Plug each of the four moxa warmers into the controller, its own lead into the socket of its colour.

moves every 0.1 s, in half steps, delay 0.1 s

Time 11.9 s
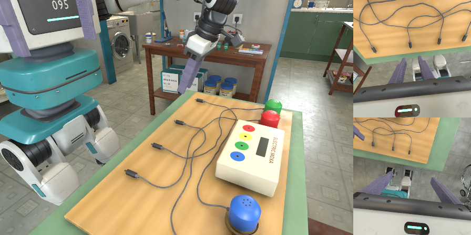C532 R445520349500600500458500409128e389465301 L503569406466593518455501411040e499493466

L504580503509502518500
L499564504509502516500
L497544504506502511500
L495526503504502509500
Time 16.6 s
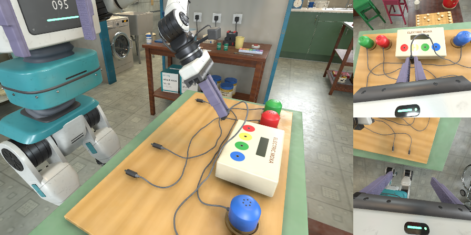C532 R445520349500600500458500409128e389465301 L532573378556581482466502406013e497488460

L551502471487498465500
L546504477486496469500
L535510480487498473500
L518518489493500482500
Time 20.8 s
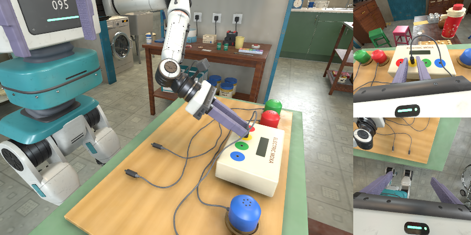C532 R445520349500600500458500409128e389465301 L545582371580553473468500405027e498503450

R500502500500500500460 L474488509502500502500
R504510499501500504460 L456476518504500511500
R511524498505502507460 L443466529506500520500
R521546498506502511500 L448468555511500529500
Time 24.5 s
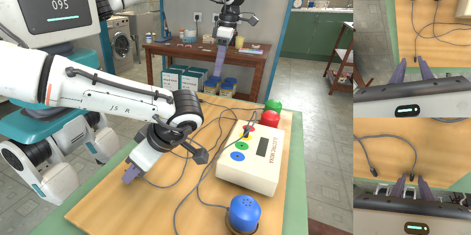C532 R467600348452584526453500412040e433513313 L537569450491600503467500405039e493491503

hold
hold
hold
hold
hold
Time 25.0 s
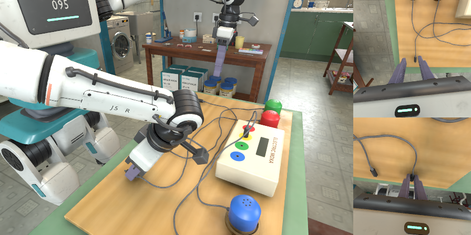C532 R467600348452584526453500412013e433513313 L537569450491600503467500405039e493491503

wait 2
R502488498498500498500
R505472497497500495500
R511448498495498485500e483444482
R518430500491498476500e472426476
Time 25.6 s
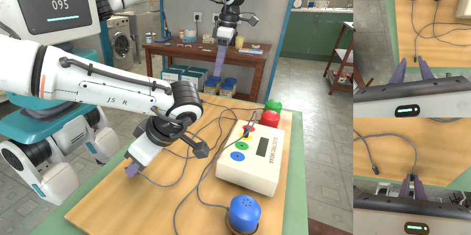C532 R468596348455586524453500412013e432511312 L537569450491599503467500405039e493491503

R531422508486498469500
R545430519486496467500
R559446530486496467500
R568466538486498467500
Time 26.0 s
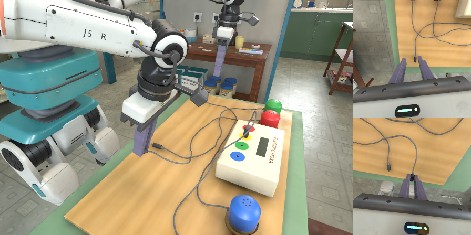C532 R476580351477596514455502411013e427495308 L537569450491599503467500405039e493491503

R573482543484498466500e522466535
R576490548484496466500e526470542
R576494548485496464500e528478544
R576496548487496465500e525480546
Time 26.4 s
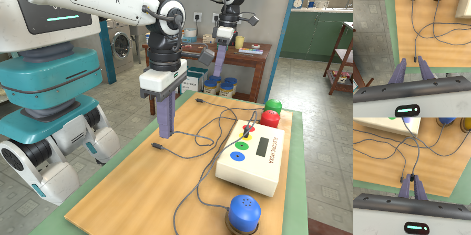C532 R492576361502600502458503409013e432488316 L537569450491600503467500405039e493491503

R576496548487496465500e526480552
R576496548485496464500
R574496548485498464500
R574494546487498465500
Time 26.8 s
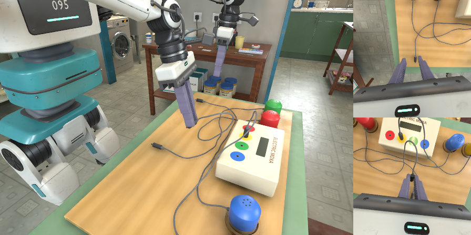C532 R509575372528596491462503408013e438484328 L537569450491600503467500405039e493491503

R576494548487496465500
R576496546485496464500e526500575
R578498540485496464500e525514568
R581496533485496464500e525540550
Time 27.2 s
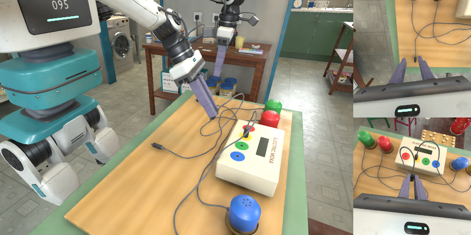C532 R526574382553583482465503406013e444484343 L537569450491600503467500405039e493491503

R583498513485496464500e524560531
R583498494485498464500e518566514
R571500480486498469500e511568496
R557504473489498473500e507566487
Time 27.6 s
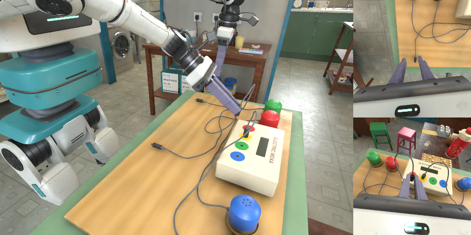C532 R544574384572565476468501405013e449495351 L537569450491600503467500405039e493491503

R538516475493498482500e503560484
R520528484496500491500e500550490
R506524491e501534496
R501516496e502516500
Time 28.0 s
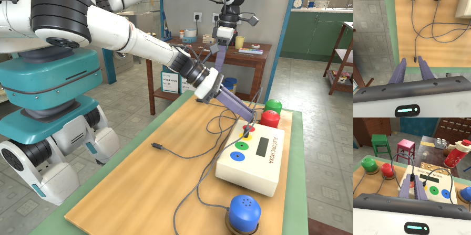C532 R551578381579555474469500405013e450508349 L537569450491600503467500405039e493491503

R500508498500500500500
hold
hold
hold
R498504500
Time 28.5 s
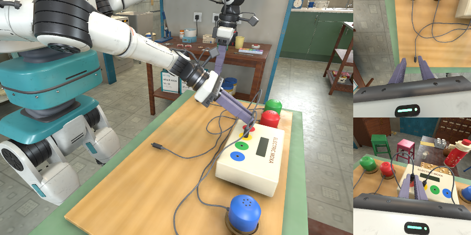C532 R551579380579555474469500405013e450510349 L537569450491600503468500405039e493491503

R498508502
R498512502
R498512502
R498516502
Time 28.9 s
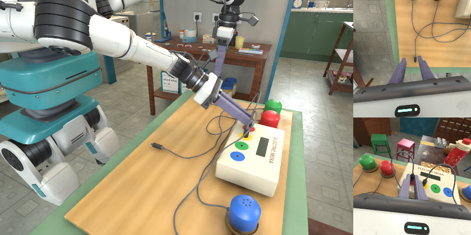C532 R550581381579555474469500405013e450511349 L537569450491600503467500405039e493491503

R496522501501500504500e498518498
R496530501503500507500e498524498
R494538501502500509500e498530498
R492544500
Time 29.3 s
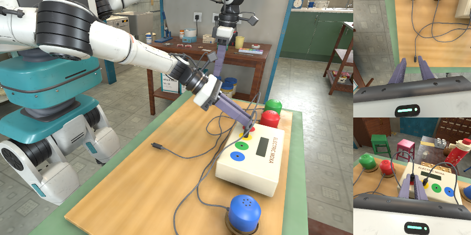C532 R550582381580554474469500405013e450514349 L537569450491600503467500405039e493491503

R492546500504500511500
R492540500
R492538500
R494524501502500509500
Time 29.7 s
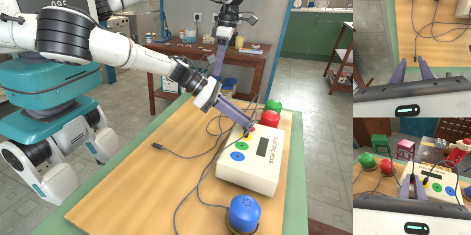C532 R550583381580554474469500405014e450516349 L537569451491600503467500405039e492491503

R496508499501500504500
R498498500502500502500
R500492498500502500500
R500490498
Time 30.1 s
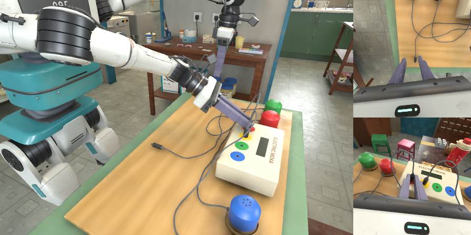C532 R550583381580554474469500405014e450516348 L537570450490599503467500405039e493492503

hold
hold
R500492498500500498514
R500494498
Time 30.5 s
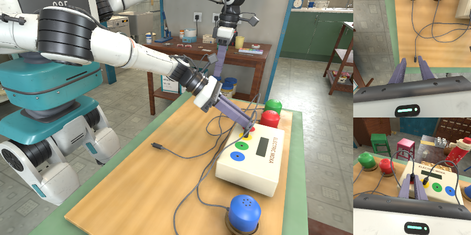C532 R550583381579555474469500405014e450516348 L537569450490599503467500405039e492491503

R500496498498500498500
hold
hold
hold
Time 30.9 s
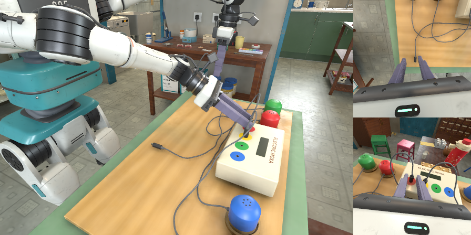C532 R551582380580554474469500405028e450516348 L537569450491600503467500405039e492491503

hold
hold
hold
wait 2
R493496503
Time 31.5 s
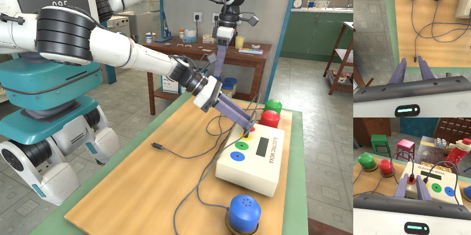C532 R551583380580554474469500405028e450516348 L537569450491600503467500405039e492491503

R485492505502500502500
R474486509506502511500e500470492
R463482511508502522500e499462485
R453480511511502529500e496464481 Le500500500
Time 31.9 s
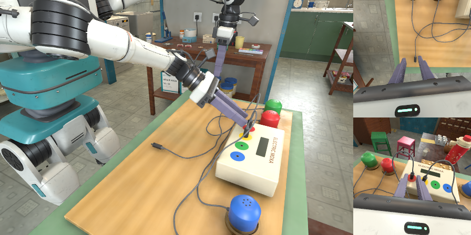C532 R546580382577559475468501405028e449513347 L537569450491600503467500405039e493491503

R447482512514504533512
R445482507516504534500
R442488505516504534500
R442494496515504536500
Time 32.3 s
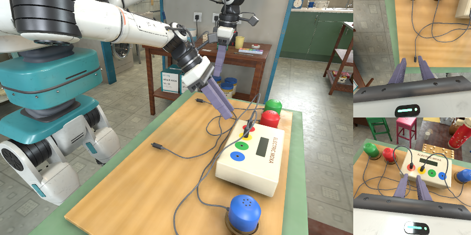C532 R534576384559578480466503406028e448506342 L537569450491600503467500405039e493491503

R442498494515502536500
R443504491514502533500
R442508486514504533500e492498478
R442508484515504536500e492498480
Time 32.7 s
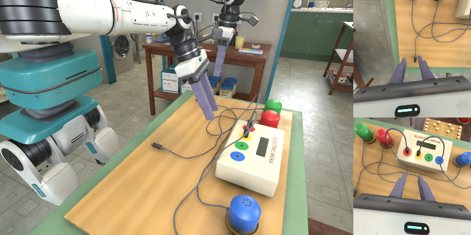C532 R521576383537592489463503407040e446504336 L537569450491600503467500405039e493491503

R444506485515504536500e493506482
R444506487514504533500
R442508486514504533500
R442508484515504536500
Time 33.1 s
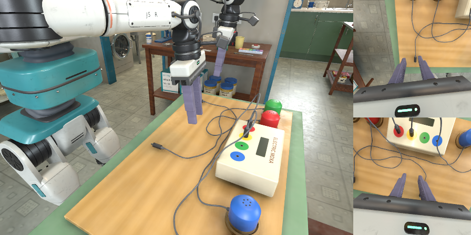C532 R509578379511599499459504409040e445505331 L537569450491600503467500405039e493491503

R444508485515502536500
R444510487514502533500
R443512489514504533500
R445518489513504535500
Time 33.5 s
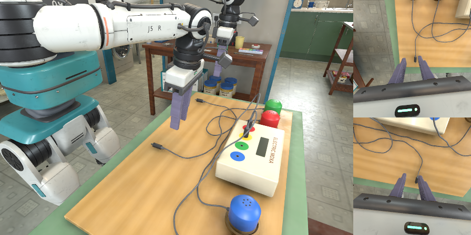C532 R496579376485598510456503410040e443510328 L537569450491600503467500405039e493491503

R449524490513504535500
R460528496514502533500
R472528498514502531500
R484522501511502525500
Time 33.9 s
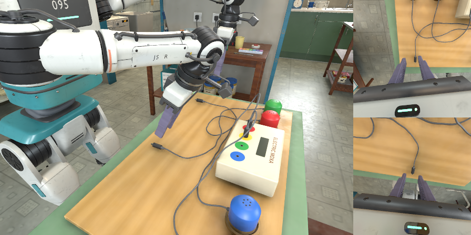C532 R486585374461590521454501411040e443517329 L537569450491600503467500405039e493491503

R493514503507502516500
R498508502
R498502500500500502500
hold
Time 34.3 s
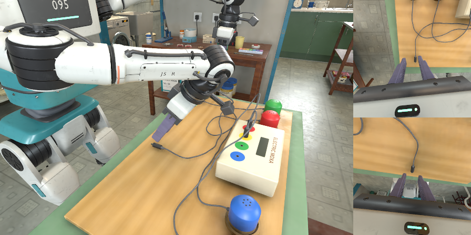C532 R484588375452584526453500412040e445522335 L537569450491600503467500405039e493491503

hold
R500510502
R497522504
R493536505
R493544505e496516501
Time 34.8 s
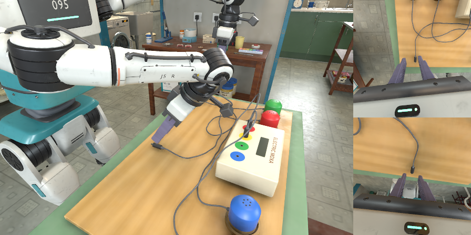C532 R484591375452584526453500412040e445524336 L537569450491600503467500405039e493491503

R493540503e498514502
R493532503e498512502
R495522503
R498512502
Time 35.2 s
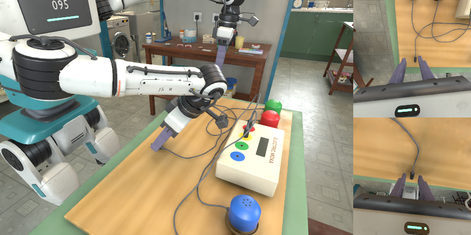C532 R482598376452584526453500412040e445526336 L537569450491600503467500405039e493491503

R500506500
hold
hold
R500500500500500500460
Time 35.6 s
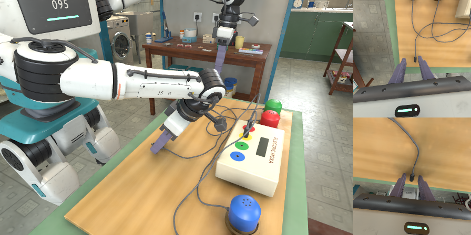C532 R482600376452584526453500412040e444527336 L537569450491600503467500405039e493491503

hold
hold
hold
hold
hold
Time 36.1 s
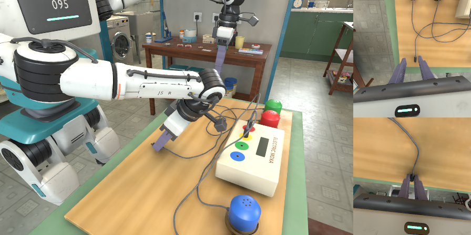C532 R482600376452584526453500412013e444527336 L537569450491600503467500405039e493491503

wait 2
R502492500498500498500
R502480498497500495500
R507464497493500486500
R509450496487500475500
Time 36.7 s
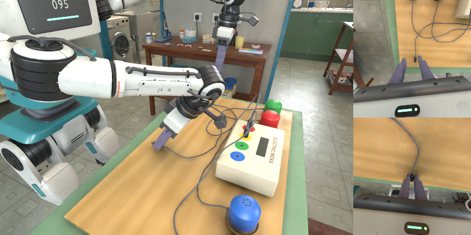C532 R482598376453585525453500412013e444526335 L537569450491600503467500405039e493491503

R515442495484502470500
R522442494484500468500
R530448492484500468500
R538454491484500470500e495450487
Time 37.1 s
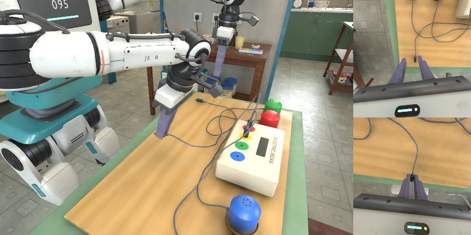C532 R486586375474595514453500412013e441516324 L537569450491599503467500405039e493491503

R547462491482500470500
R553470490482500468500
R557480491482500466500
R559486489482500466500
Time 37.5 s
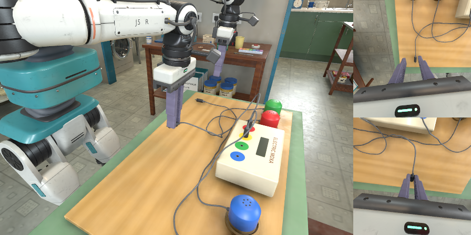C532 R497577373501600499452500412013e441505323 L537569450491600503468500405039e493491503

R559490489482498466500
R561494492482498468500
R561494490482500466500e509484518
R562494488482500466500
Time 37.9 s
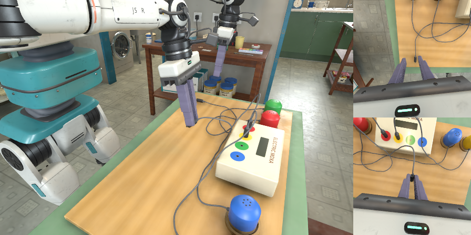C532 R509575371523597488453500412013e441503325 L537569450491600503467500405039e493491503

R560494488482500466500
R560494486482500466500
R558496483482500466500
R557498479482500468500
